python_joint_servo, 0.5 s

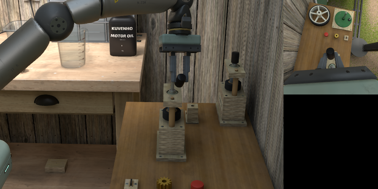R joints -28 48 -4 44 -20 98 -79, 640 208 260, 1 -42 -91, -97 -22 9, 24. Torso joints 465. Camera 578 -954 748, -4 91 -42, 100 4 -1
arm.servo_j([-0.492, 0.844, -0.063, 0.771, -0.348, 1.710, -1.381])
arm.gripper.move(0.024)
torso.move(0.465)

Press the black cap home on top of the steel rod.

arm.servo_j([-0.669, 0.733, -0.136, 1.039, -0.615, 1.531, -1.385])
arm.gripper.move(0.012)
